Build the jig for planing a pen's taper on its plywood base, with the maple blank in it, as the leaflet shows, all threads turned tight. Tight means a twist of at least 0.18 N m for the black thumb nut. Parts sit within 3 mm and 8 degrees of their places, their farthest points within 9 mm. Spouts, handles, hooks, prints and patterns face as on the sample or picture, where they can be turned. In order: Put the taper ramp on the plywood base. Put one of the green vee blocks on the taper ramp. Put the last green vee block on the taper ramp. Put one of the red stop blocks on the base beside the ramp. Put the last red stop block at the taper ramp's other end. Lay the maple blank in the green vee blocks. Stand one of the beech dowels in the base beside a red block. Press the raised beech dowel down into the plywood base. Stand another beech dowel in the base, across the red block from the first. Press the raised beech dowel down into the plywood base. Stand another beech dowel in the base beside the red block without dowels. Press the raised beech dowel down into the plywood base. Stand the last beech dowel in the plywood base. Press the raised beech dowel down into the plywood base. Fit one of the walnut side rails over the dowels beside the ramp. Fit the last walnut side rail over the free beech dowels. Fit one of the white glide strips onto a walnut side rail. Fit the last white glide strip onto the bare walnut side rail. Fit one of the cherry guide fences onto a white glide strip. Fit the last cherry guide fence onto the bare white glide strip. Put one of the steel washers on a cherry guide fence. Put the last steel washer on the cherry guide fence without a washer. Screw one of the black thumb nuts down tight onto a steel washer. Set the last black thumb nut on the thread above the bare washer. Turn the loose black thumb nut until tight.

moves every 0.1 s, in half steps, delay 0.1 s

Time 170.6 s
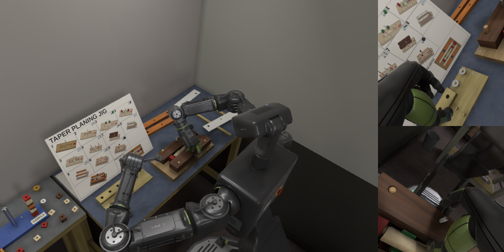C544 R521784503500600503576502434054t514512624i524581626m506581625r490543556l478542551e571725532 L457769453500600500533500406017t515475624i515432625m506456575r490460566l478461560e460725353

Rt501496500i500503500m500504500r500498506l500499504
Rt501500500m500499500r500499504l500499503
R504498498t500502500r500500503l500500506
Rr500500502
Rr500500502
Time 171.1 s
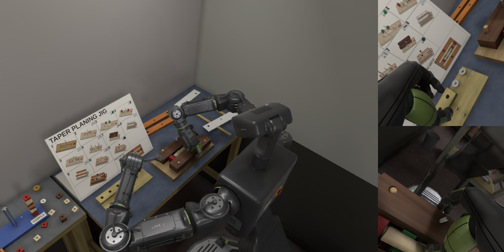C544 R521784503500600503576502435064t515508624i524586626m506586625r490540562l478539557e571725532 L457769453500600500533500406017t515475624i515432625m506456575r490460566l478461560e460725353

Rr500500502
Rr500500502
Rr500500502
Rr500500502
R505498502
R505500502
hold
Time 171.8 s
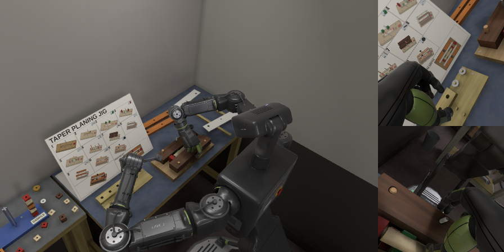C544 R522784503500600503576502435063t515508624i524586626m506586625r490540566l478540559e571725532 L457769453500600500533500406017t515475624i515432625m506456575r490460566l478461560e460725353

hold
hold
R502478499t500512500i500489500m501488500
R505462502e501478502
R514472511t500511500i500489500m500488500e514480507
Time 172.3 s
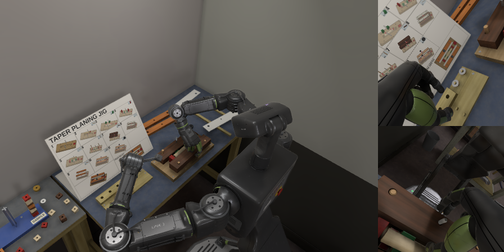C544 R522780503500600503576502435047t515516625i524578626m507577625r490540566l478540559e572723532 L457769453500600500533500406017t515475624i515432625m506456575r490460566l478461560e460725353

R524490522t500510500i500487500m500488500
R528498527t500509500i500489500m500490500
R531500528498500501500t500509500i500493500m500495500
R531498528t500504500i500497500m500497500
R531498528t500502499i500497499m500498499
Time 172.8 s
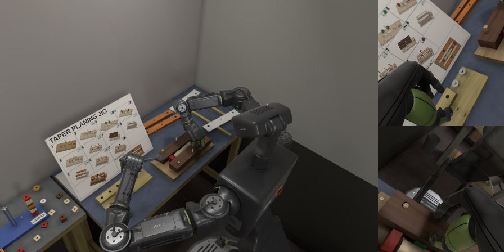C544 R528779509500600502575502434023t515528625i524565626m506566625r490540566l478540559e578722535 L457769453500600500533500406017t515475624i515432625m506456575r490460566l478461560e460725353

R531498528501500502500t501508497i499494498m500494498r500500499l501500499
R528498527t500501500i500500499m500499500r500500501l501499500
R528498527m500501501e527492510
R528498527498500501500i500503501r500500501e527480505
R528498527i500501501e525480506
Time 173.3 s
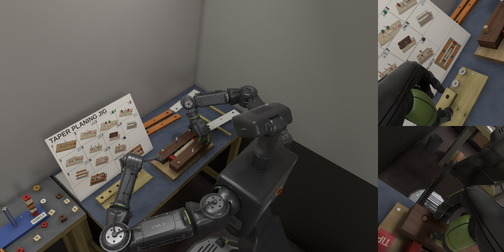C544 R536779518499600502575502434020t515530624i524564625m507564625r490540566l479539559e588720538 L457769453500600500533500406017t515475624i515432625m506456575r490460566l478461560e460725353

R526500523e520486504
R515510513e510500502
R506524504e500512500
R502528499
R500532500
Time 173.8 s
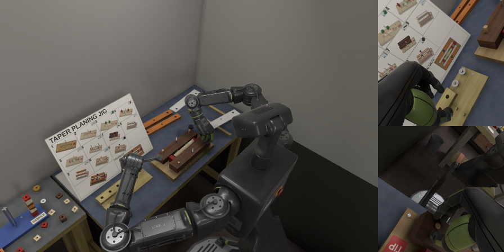C544 R539782521499600502576502435020t515529624i523564625m507564625r490540566l479539559e591719539 L457769453500600500533500406017t515475624i515432625m506456575r490460566l478461560e460725353

R500536500
R500538500
R500534500
hold
Ri500501500m500501501
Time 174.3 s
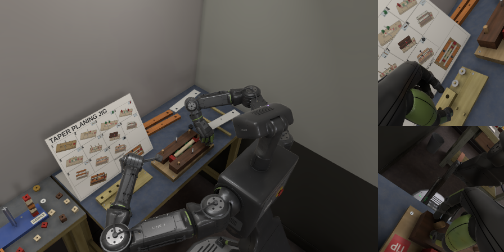C544 R540786521499600502576502435020t515529624i524564625m506564625r490540566l479539559e590722539 L457769452500600500533500405017t515475624i515432625m506456575r490460566l478461560e459725354

Rm500502501
R501520502t499498500i500503500m500504501
R500504500t499497500i500503501
R499486498t499496500i500503501m500504502
R488482484i500503501m500504502
R474488463t500499500i500501500m500501500
R458496442t500501500i500499500m500499499e450500488
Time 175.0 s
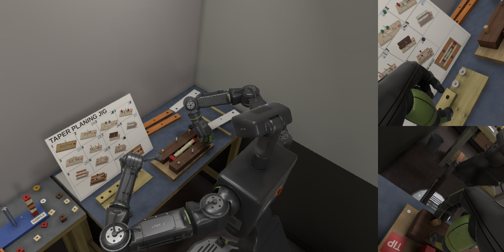C544 R537784519499600502575502434027t514526624i524568626m506568626r490540566l479539559e589721538 L457769453500600500533500406017t515475624i515432625m506456575r490460566l478461560e459725354

R443498429m500498499e431500479
R433498423e423502472
R432498421e423502467
R435498422
R443498429
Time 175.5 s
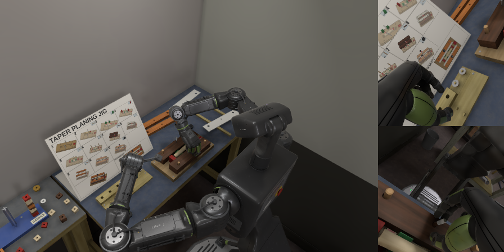C544 R520784499499600502576502435024t515527624i524566626m506567625r490540566l479539559e571721532 L457769453500600500533500406017t515475624i515432625m506456575r490460566l478461560e460725353

R457500445
R470502463
R485508483
R497516495
R504520500e496506497
